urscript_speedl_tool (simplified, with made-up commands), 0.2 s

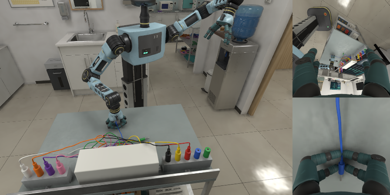R -186 741 737, 1 100 0, -93 1 -36, 0, tips 19 -7 110, 19 10 110, -19 14 109, -19 -14 109. L 409 268 978, -33 91 -23, 57 0 -82, 112, tips 19 66 131, 19 -66 131, -19 -66 131, -19 66 131. Base. Camera 734, 0 57 82, 100 1 0

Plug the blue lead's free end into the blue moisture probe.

right: speedl(in_tool([0.000, 0.000, 0.000, 0.00, 0.00, 0.00]), a=5)
right: rq_move(255)
right: set_thumb([0.000, 0.067, -0.067])
right: set_index([0.000, -0.089, -0.102])
right: set_middle([0.000, -0.090, -0.104])
right: set_ring([0.000, 0.088, -0.101])
left: speedl(in_tool([-0.002, 0.001, 0.001, 0.00, 0.00, 0.00]), a=5)
left: rq_move(0)
left: set_thumb([0.000, 0.000, 0.000])
left: set_index([0.000, 0.000, 0.000])
left: set_middle([0.000, 0.000, 0.000])
left: set_ring([0.000, 0.000, 0.000])
set_base([0.000, 0.000, 0.00])
